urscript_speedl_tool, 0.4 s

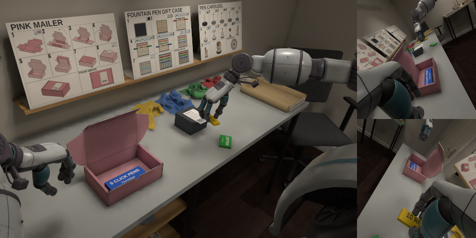R 204 623 1052, -2 100 8, -88 2 -48, 24, tips 22 34 153, 30 79 154, 6 79 154. L -266 582 563, 7 98 16, -45 17 -88, 24, tips 21 -36 153, 30 -80 154, 6 -81 154. Base. Camera 763, 5 52 85, 100 -10 0

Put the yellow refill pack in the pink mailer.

speedl(in_tool([0.066, 0.222, -0.011, 0.06, 0.01, 0.57]), a=5) # right
rq_move(235) # right
set_thumb([0.002, 0.002, -0.001]) # right
set_index([0.000, 0.000, 0.000]) # right
set_middle([0.000, 0.000, 0.000]) # right
speedl(in_tool([0.000, 0.000, 0.000, 0.00, 0.00, 0.00]), a=5) # left
rq_move(203) # left
set_thumb([0.000, 0.000, 0.000]) # left
set_index([0.000, 0.000, 0.000]) # left
set_middle([0.000, 0.000, 0.000]) # left
set_base([0.000, 0.000, 0.000])
